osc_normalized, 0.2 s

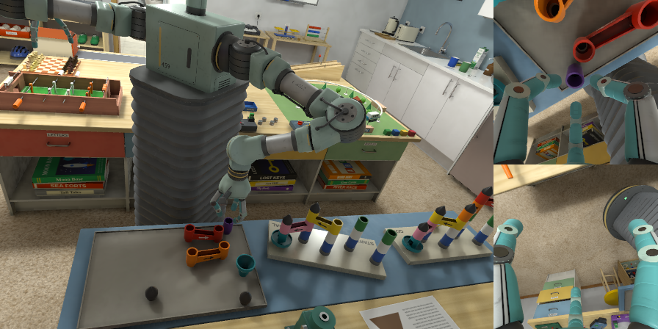R 164 -588 368, 0 0 -100, 0 100 0, 142, tips 0 -82 147, 71 41 147, -71 41 147. L 236 354 96, 0 0 -100, 63 -78 0, 44, tips 0 30 147, 26 -15 147, -26 -15 146. Base. Camera 906 669 777, -76 -33 -55, -50 85 17

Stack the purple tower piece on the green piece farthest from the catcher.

[0.000, 0.000, 0.000, 0.000, 0.000, 0.000, -1.00, 0.000, 0.000, 0.000, 0.000, 0.000, 0.000, 0.000, 0.000, 0.000, 0.000, 0.000, 0.000, 0.000, 0.000, 0.000, 0.38, 0.000, 0.000, 0.000, 0.000, 0.000, 0.000, 0.000, 0.000, 0.000, 0.000, 0.000, 0.000]
